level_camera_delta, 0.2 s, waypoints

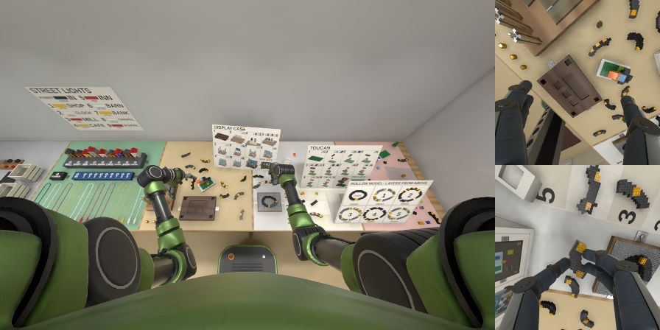R 164 939 453, 1 100 -1, 32 -2 -95, 18, tips 0 -19 145, 12 15 147, -12 16 147. L -339 814 350, 0 100 0, 67 0 74, 126, tips 0 75 145, 12 -74 147, -12 -74 147. Base. Head 0 59. Camera 1006, 0 86 51, 100 0 0

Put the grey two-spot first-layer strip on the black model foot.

R466491440500482500485t500505499i500497499m500495499 L500500500 B500500500
